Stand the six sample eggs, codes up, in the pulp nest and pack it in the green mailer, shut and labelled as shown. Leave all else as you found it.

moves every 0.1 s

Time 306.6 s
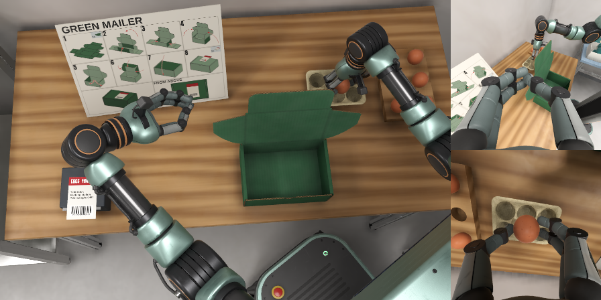C573 R583807388500600500404500473036t500473645i512526646m488527647e629757322 L481736344576541551556500417000t500504645i512495646m488496646e489733257

R501519499
R502524499
R502522500
R502520500
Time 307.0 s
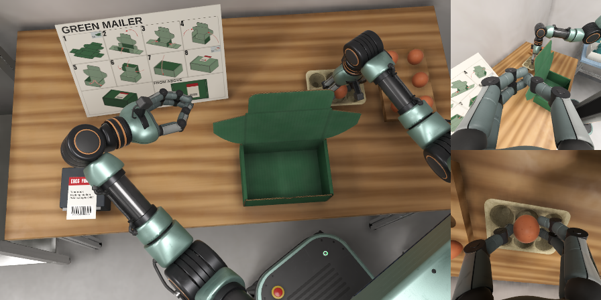C573 R584818388500600500404500473036t500473645i512526646m488527647e628758321 L481736344576541551556500417000t500504645i512495646m488496646e489733257

R501517500t500504499i500497499m500496499
R500510499t500501500i500499500m500499500
Rt500499500i500501500m500501500
Rt500498500i500502500m500503500
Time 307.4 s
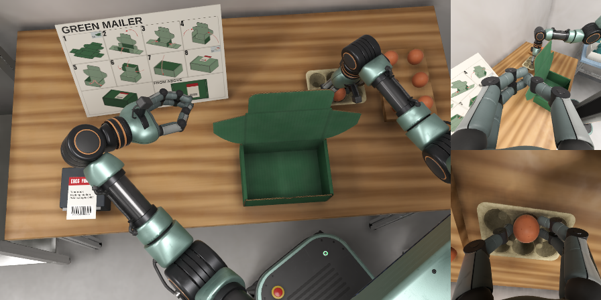C573 R584821388500600500404500473038t500472645i512527647m488528647e628758321 L481736344576541551556500417000t500504645i512495646m488496646e489733257

Rt500497500i500504500m500504500
Rt500497500i500504500m500504500
Rm500504500
Rm500504500
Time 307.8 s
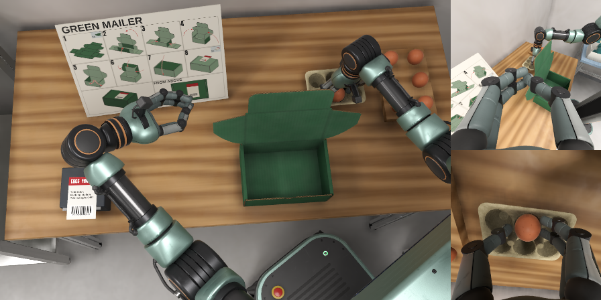C573 R584821388500600500404500473045t500469645i512531647m488530646e628758321 L481736344576541551556500417000t500504645i512495646m488496646e489733257

R501498499m500504501
R501489499
R502478499500502500500
R510466498500511500500t500499500m500499500
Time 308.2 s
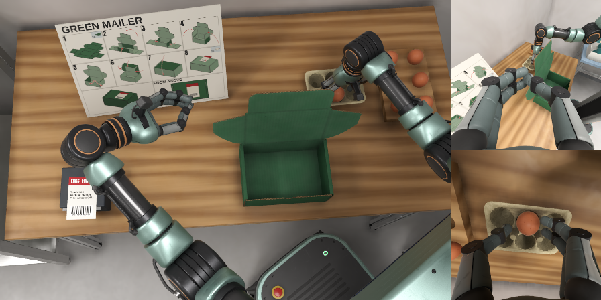C573 R584816387500600500403500476047t500468645i512531647m488534647e629758321 L481736344576541551556500417000t500504645i512495646m488496646e489733257

R520463496500521500500t500495500i500504500m500502499
R533473493500527500500t500494500i500506500m500503499
R545486491499528500500
R551496490499528500500
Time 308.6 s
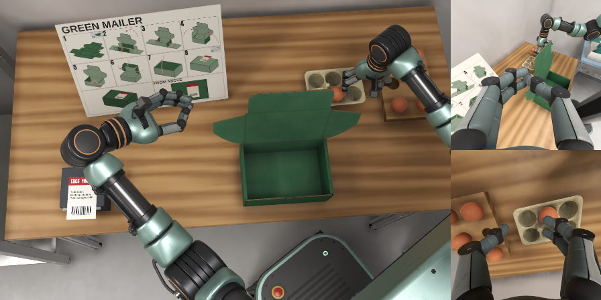C573 R599806385500600500401500513056t500463645i512536647m488536646e643757321 L481736344576541551556500417000t500504645i512495646m488496646e489733257

R552498491500528500500m500501500
R550500491500527500500
R549501491500527500500
R546507491500527500500
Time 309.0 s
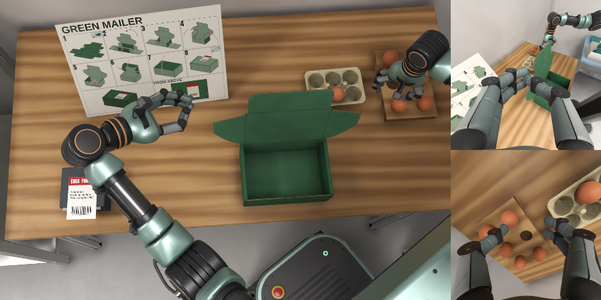C573 R619807381500600500413500550057t500463645i512537646m488536646e669749321 L481736344576541551556500417000t500504645i512495646m488496646e489733257

R541512491500526500500
R526509494499517501500
hold
R500500499500501500500
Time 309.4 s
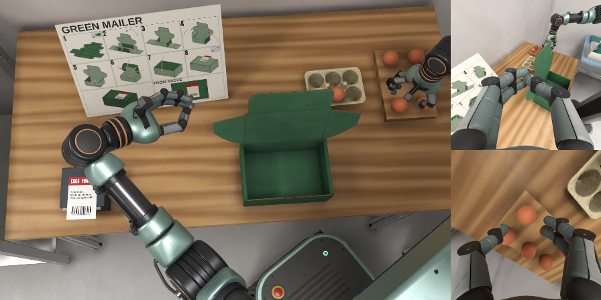C573 R628810380499600500425500566057t500463645i512537646m488536646e681741320 L481736344576541551556500417000t500504645i512495646m488496646e489733257

R499499499
hold
hold
hold
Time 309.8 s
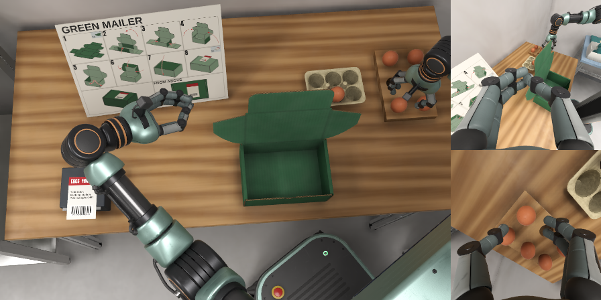C573 R628810380500600500425500566057t500463645i512537646m488536646e680741320 L481736344576541551556500417000t500504645i512495646m488496646e489733258

R501516500
R500531501
R500533500
R500523499
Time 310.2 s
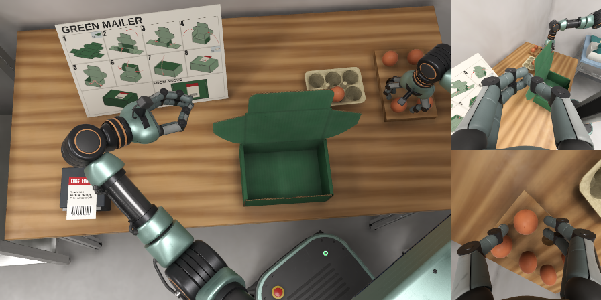C573 R628821380500600499425500566057t500463645i512537646m488536646e675747317 L481736344576541551556500417000t500504645i512495646m488496646e489733258

R500512498
hold
R501499499
Rt500504500i500496500m500496500
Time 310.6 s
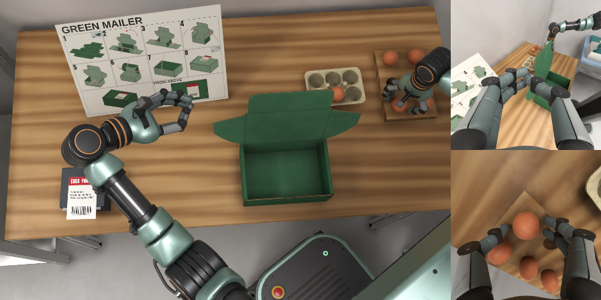C573 R628823380500600500425500566057t500463645i512537646m488536646e673748316 L481736344576541551556500417000t500504645i512495646m488496646e489733257

R500499499t500512500i500488500m500488500
Ri500488500m500488500
Rt500501500i500499500m500499500
Rt500504499i500497499m500497499
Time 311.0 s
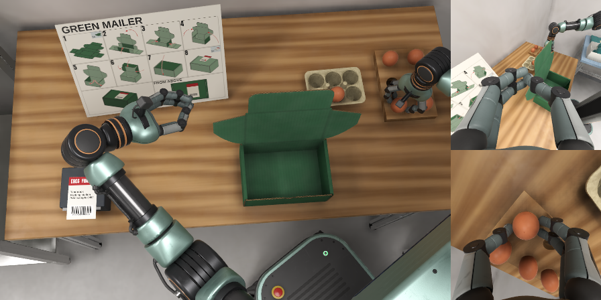C573 R628823380500600500425500566039t500471645i512528647m488527647e673748316 L481736344576541551556500417000t500504645i512495646m488496646e489733257

Rt500506498i500495499m500496499
R500498499t500508499i500494499
R500492499t500506499
R500482499500499500500i500494499m500497500
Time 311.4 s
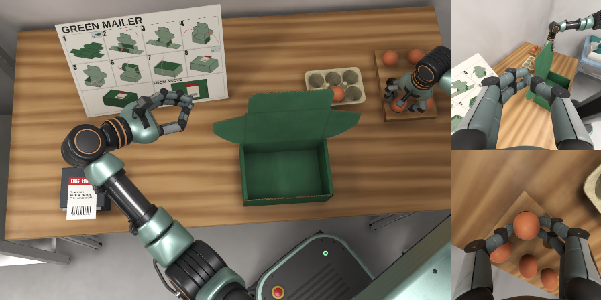C573 R628822380500600500425500566036t500473645i512528646m488525646e674748316 L481736344576541551556500417000t500504645i512495646m488496646e489733257

R500467500500495500500t500506499i500493499
R496457502500490500500
R484458507500487500500
R471467512500487500500
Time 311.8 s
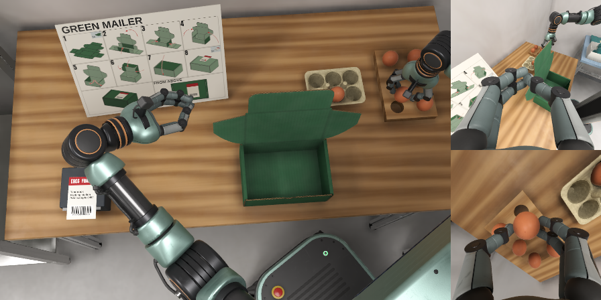C573 R624806382500600500416500555035t500473645i512528647m488524646e678742322 L481736344576541551556500417000t500504645i512495646m488496646e489733257

R461482517500487500500
R454492520500487500500
R453498519500487500500
R452498519501487500500
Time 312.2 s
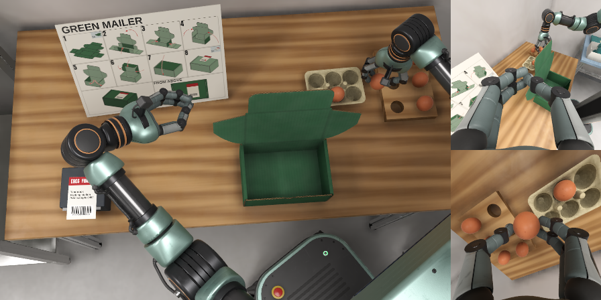C573 R605803391500600499408500538035t500473645i512528647m488524646e655752326 L481736344576541551556500417000t500504645i512495646m488496646e489733258

R454498519501487500500
R455500519501487500500
R457508518500487500500
R463514516500487500500
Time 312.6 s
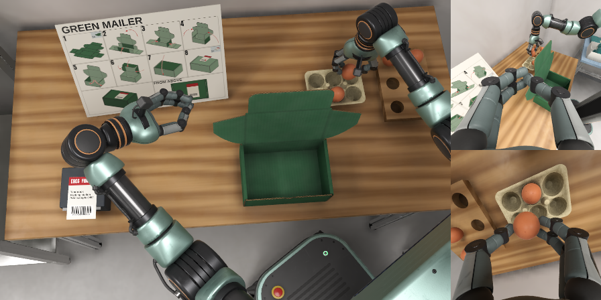C573 R587805399500600499402500520035t500473645i512528647m488524646e631753331 L481736344576541551556500417000t500504645i512495646m488496646e489733257

R478511509501492500500
R492503503
R501499499
hold
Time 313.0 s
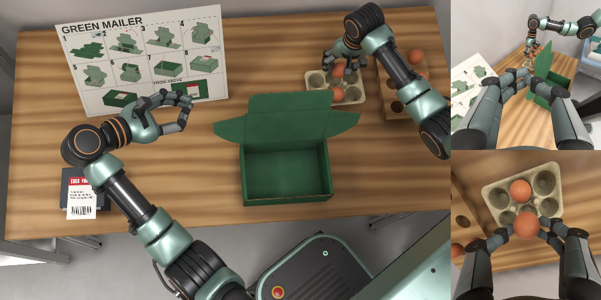C573 R583807401500600500401500515035t500473645i512528647m488524646e625751333 L481736344576541551556500417000t500504645i512495646m488496646e489733257

hold
hold
R500499500
hold
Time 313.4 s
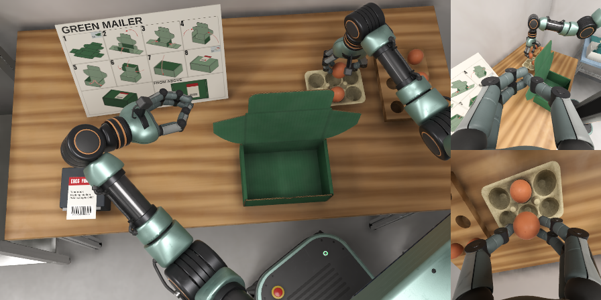C573 R583808401500600500401500515035t500473645i512528647m488524646e625751332 L481736344576541551556500417000t500504645i512495646m488496646e489733257

R501499500
hold
hold
hold
R499508499500499500500
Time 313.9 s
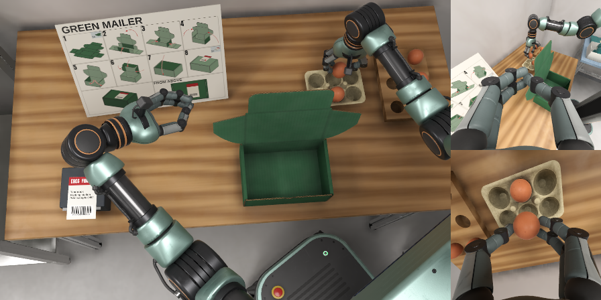C573 R583808401500600500401500515035t500473645i512528647m488524646e625751333 L481736344576541551556500417000t500504645i512495646m488496646e489733257

R499518499500498500500
R498523499500497500500
R498522500500497500500
R499520500
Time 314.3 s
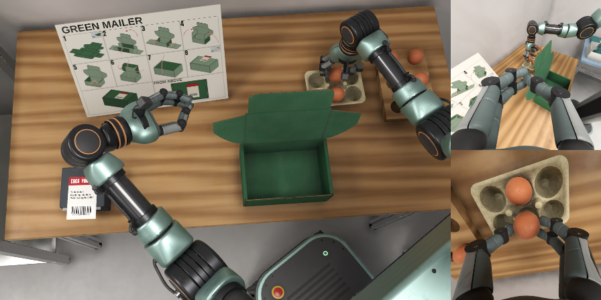C573 R582817401500600500401500512035t500473645i512528647m488524646e622751333 L481736344576541551556500417000t500504645i512495646m488496646e489733257

R501517499t500504499i500495499
R501510499t500501500i500498500m500499500
Rt500499500i500501500m500501500
Rt500498500i500503500m500502500
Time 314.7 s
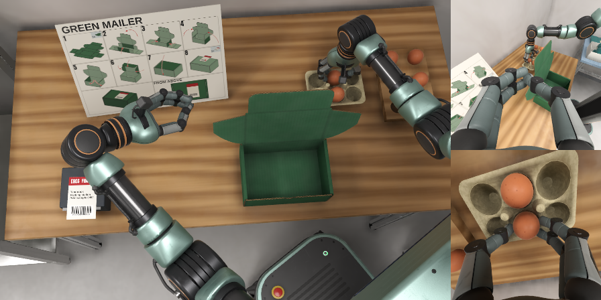C573 R582821401500600500401500511037t500472646i512528647m488525646e621751333 L481736344576541551556500417000t500504645i512495646m488496646e489733257

Rt500497500i500504500m500504500
Rt500496500i500505500m500505500
Rt500496500i500506500m500505500
Ri500507501m500504500
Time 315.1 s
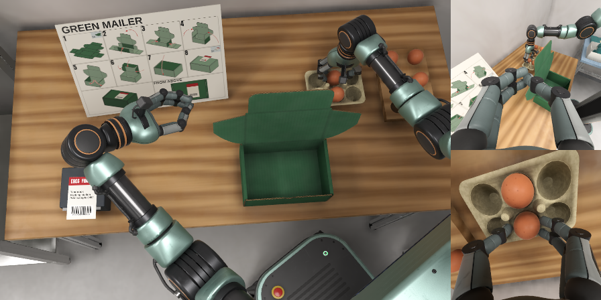C573 R582821401500600500401500511044t500468646i512530646m488529646e621751333 L481736344576541551556500417000t500504645i512495646m488496646e489733257

hold
Ri500503500
R500497499i500498500
R500488499i500497500
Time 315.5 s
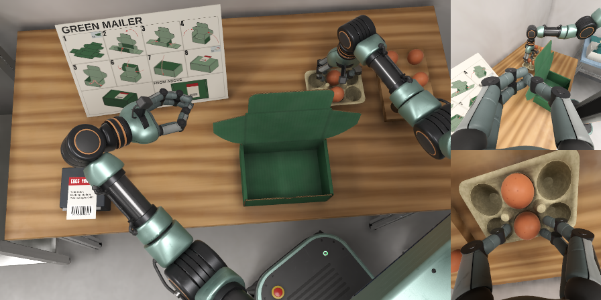C573 R582821401500600500401500512049t500467646i512535647m488532646e621751333 L481736344576541551556500417000t500504645i512495646m488496646e489733257

R502477499500501500500i500497500
R510466502500507500500
R521462506500513500500t500496500i500503500m500505500
R534473512500516500500t500495500i500504500
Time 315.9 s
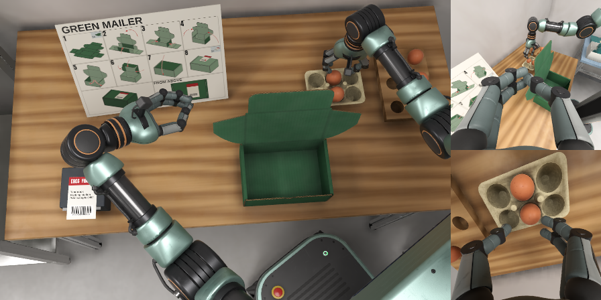C573 R584811402500600500402500518048t500467646i512533647m488532646e627751334 L481736344576541551556500417000t500504645i512495646m488496646e489733257

R544488515500516500500
R550495518500517500500
R549498518500517500500
R549499518500517500500m500501500
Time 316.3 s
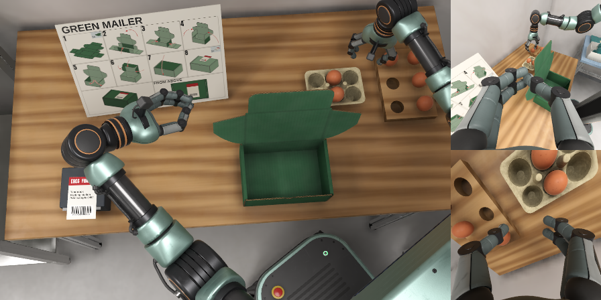C573 R605806410500600500410500543056t500463646i512536647m488536646e640748338 L481736344576541551556500417000t500504645i512495646m488496646e489733257

R549500517500517500500
R546506516500517500500
R540513514500515500500
R525510508500510500500
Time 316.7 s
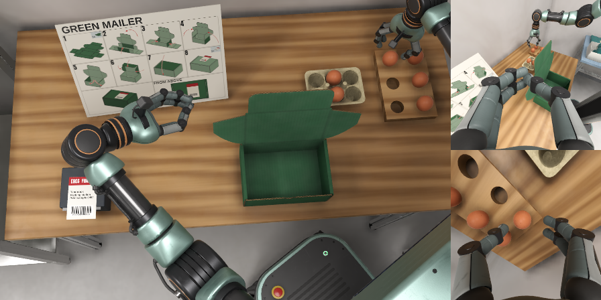C573 R624809417500600500423500563057t500462646i512536647m488537646e649742342 L481736344576541551556500417000t500504645i512495646m488496646e489733257

R509503502
hold
hold
hold
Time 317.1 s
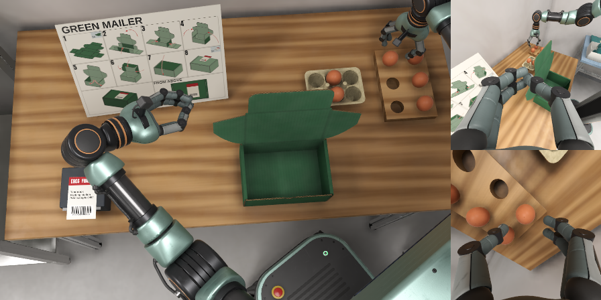C573 R626810418500600500425500566057t500462646i512536647m488537646e650742342 L481736344576541551556500417000t500504645i512495646m488496646e489733257

hold
hold
R500498498
hold
R500498498
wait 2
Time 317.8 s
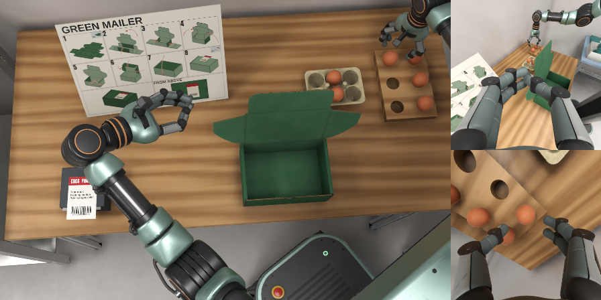C573 R626810418500600500425500566057t500462646i512536647m488537646e650742342 L481736344576541551556500417000t500504645i512495646m488496646e489733257

R500515498
R500530497
R499533497
R499523499
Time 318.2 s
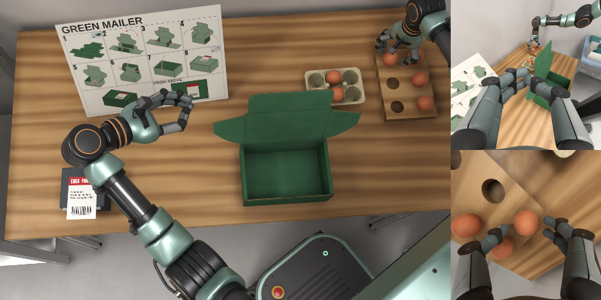C573 R626821417500600499425500566057t500462646i512536647m488537646e646743342 L481736344576541551556500417000t500504645i512495646m488496646e489733257

R500512499
hold
hold
Rt500504500i500496500m500496500
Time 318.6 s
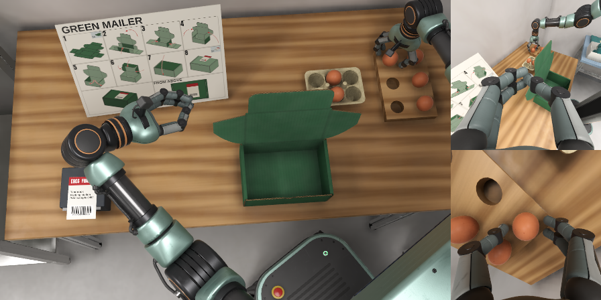C573 R626823417500600500425500566057t500462646i512536647m488537646e644743343 L481736344576541551556500417000t500504645i512495646m488496646e489733257

Rt500512500i500488500m500488500
Rt500512500i500488500
Rt500501500i500499500m500499500
Rt500504499i500497499m500498500
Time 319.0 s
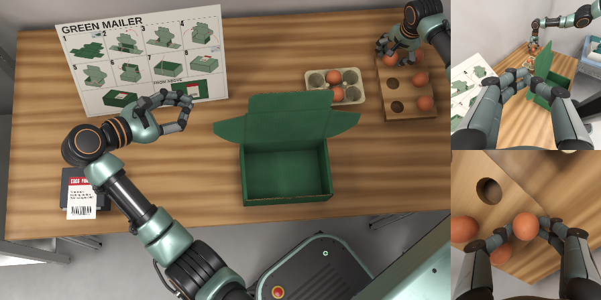C573 R626823417500600500425500566041t500470646i512529647m488528647e644743343 L481736344576541551556500417000t500504645i512495646m488496646e489733257

Rt500506498i500495498m500497499
R500497498t500508498i500493499m500494499
R500491498
R500482499i500493499
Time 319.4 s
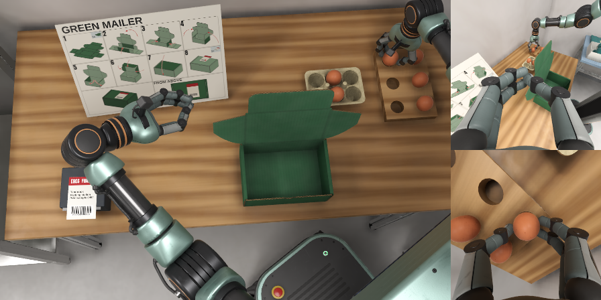C573 R626821417500600500425500566036t500473645i512528647m488525646e645743342 L481736344576541551556500417000t500504645i512495646m488496646e489733257

R499466499500498500500t500506499
R495455496500496500500
R484457489500495500500
R470468482500495500500
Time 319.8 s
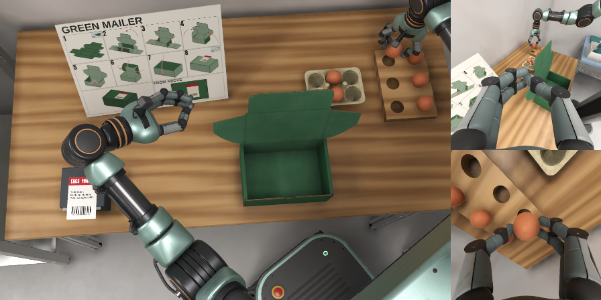C573 R621806415500600500421500562036t500473645i512528647m488525646e651743341 L481736344576541551556500417000t500504645i512495646m488496646e489733257

R459482476500495500500
R455493474500496500500
R453498472500496500500
R455499473499495500500
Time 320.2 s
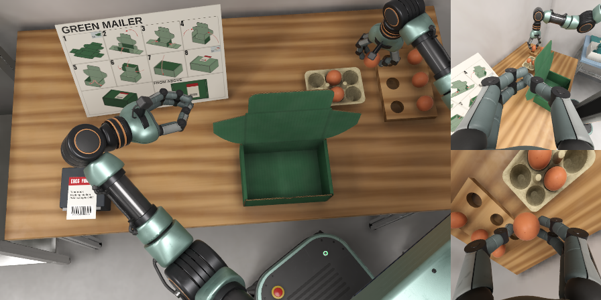C573 R602803405500600500418500557036t500473645i512528647m488525646e644749336 L481736344576541551556500417000t500504645i512495646m488496646e489733257

R454499473499495501500
R454499474500495501500
R453499473500495500500
R455500474500495500500
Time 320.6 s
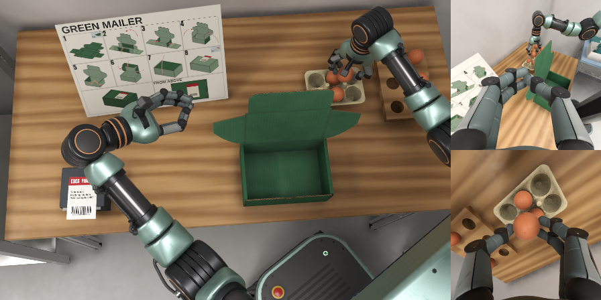C573 R583803394500600500414500550036t500473645i512528647m488525646e629754329 L481736344576541551556500417000t500504645i512495646m488496646e489733257

R458507475500496500500
R463514478500496500500
R477511486500497500500
R492504494
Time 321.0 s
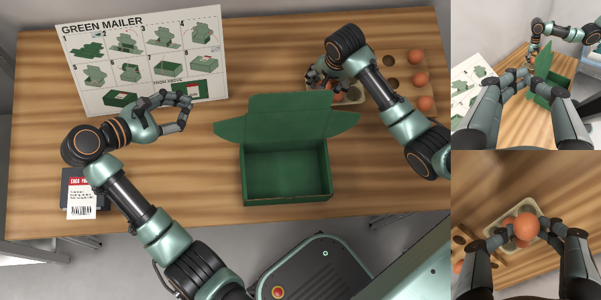C573 R570807387500600500411500546036t500473645i512528647m488525646e617756322 L480736344576541551556500417000t500504645i512495646m488496646e489733257

hold
hold
hold
hold
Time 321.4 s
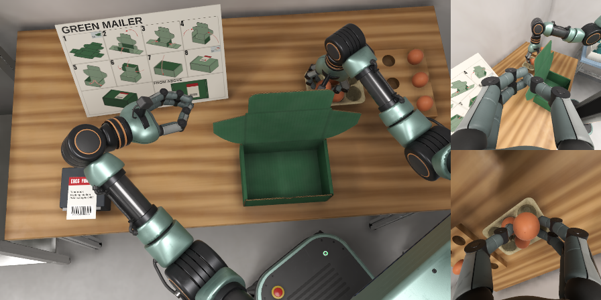C573 R571807387500600500411500546036t500473645i512528647m488525646e617756322 L481736344576541551556500417000t500504645i512495646m488496646e489733257

R501499500
hold
hold
hold
R501508500
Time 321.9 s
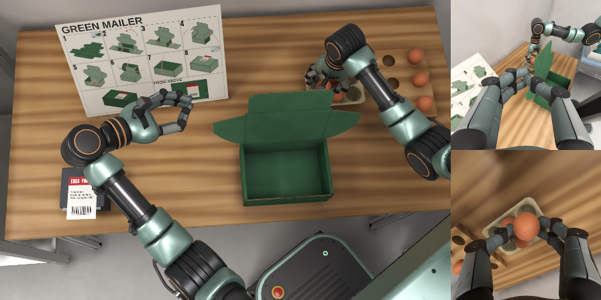C573 R571808387500600500411500546036t500473645i512528647m488525646e617756322 L481736344576541551556500417000t500504645i512495646m488496646e489733257

R500518500500501500500
R500524499
R500523500500501500500
R501521500
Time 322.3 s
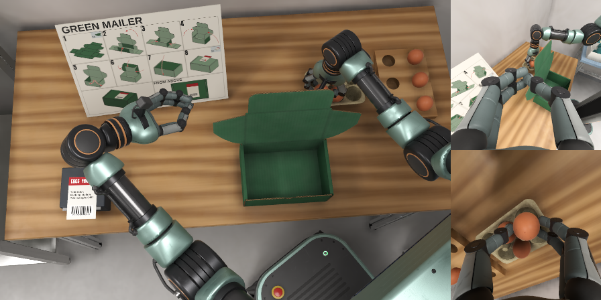C573 R570817387500600499412500547036t500473645i512528647m488525646e617756322 L481736344576541551556500417000t500504645i512495646m488496646e489733257

R501517499t500504499i500494499
R501510498t500501500i500498500m500499500
Rt500499500i500501500m500501500
R501501499t500498500i500503500m500503500
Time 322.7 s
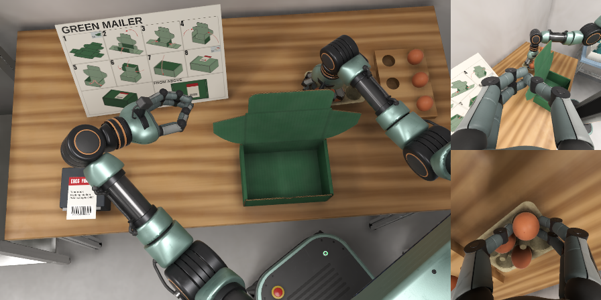C573 R570821387500600500412500547037t500472645i512528647m488525646e616756322 L481736344576541551556500417000t500504645i512495646m488496646e489733257

Rt500497500i500504500m500504500
Rt500496500i500505500m500505500
Rt500496500i500506501
Rt500496500i500507501
